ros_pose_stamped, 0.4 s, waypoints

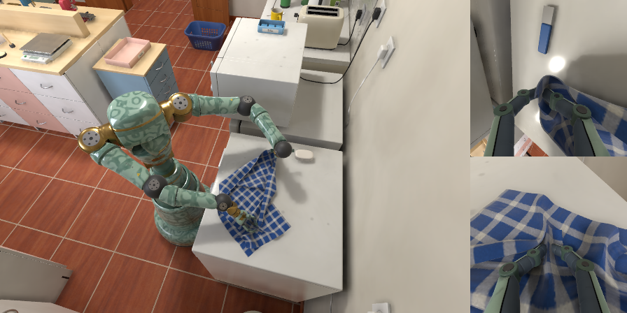R 552 210 860, 70 42 -58, 52 -85 2, 0, tips 0 -6 96, 0 5 96. L 310 475 885, -48 23 -84, 70 -48 -53, 0, tips 0 -2 94, 0 -11 96. Camera 770 20 1784, -49 26 -83, 51 86 -3
right_pose: {position: {x: 0.5521, y: 0.2099, z: 0.8596}, orientation: {x: -0.854, y: -0.245, z: -0.444, w: 0.117}}
right_gripper: {position: 0.0001}
right_thumb: {thumb_x: 0.0000, thumb_y: -0.0058, thumb_z: 0.0960}
right_index: {index_x: 0.0000, index_y: 0.0052, index_z: 0.0965}
left_pose: {position: {x: 0.3096, y: 0.4753, z: 0.8852}, orientation: {x: -0.845, y: -0.456, z: 0.165, w: 0.225}}
left_gripper: {position: 0.0000}
left_thumb: {thumb_x: 0.0000, thumb_y: -0.0018, thumb_z: 0.0944}
left_index: {index_x: 0.0000, index_y: -0.0114, index_z: 0.0957}

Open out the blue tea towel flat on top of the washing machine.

right_pose: {position: {x: 0.5501, y: 0.2071, z: 0.8745}, orientation: {x: -0.854, y: -0.245, z: -0.444, w: 0.117}}
right_gripper: {position: 0.0000}
right_thumb: {thumb_x: 0.0000, thumb_y: 0.0303, thumb_z: 0.0591}
right_index: {index_x: 0.0000, index_y: -0.0335, index_z: 0.0396}
left_pose: {position: {x: 0.3089, y: 0.4752, z: 0.8850}, orientation: {x: -0.846, y: -0.456, z: 0.164, w: 0.221}}
left_thumb: {thumb_x: 0.0000, thumb_y: -0.0163, thumb_z: 0.0835}
left_index: {index_x: 0.0000, index_y: 0.0149, index_z: 0.0800}
